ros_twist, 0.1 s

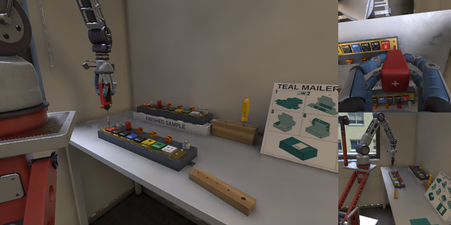R 622 -233 219, 0 1 -100, 91 41 1, 34, tips 19 -24 145, 18 26 146, -18 25 145, -18 -23 145. Camera -221 -188 324, 88 -39 -25, -41 -91 -1

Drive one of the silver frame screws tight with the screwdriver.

twist: {linear: {x: 0.004, y: -0.001, z: -0.021}, angular: {x: 0.00, y: 0.00, z: 0.00}}
gripper: {position: 0.020}
thumb: {thumb_x: 0.000, thumb_y: 0.000, thumb_z: 0.000}
index: {index_x: 0.000, index_y: 0.000, index_z: 0.000}
middle: {middle_x: 0.000, middle_y: 0.000, middle_z: 0.000}
ring: {ring_x: 0.000, ring_y: 0.000, ring_z: 0.000}
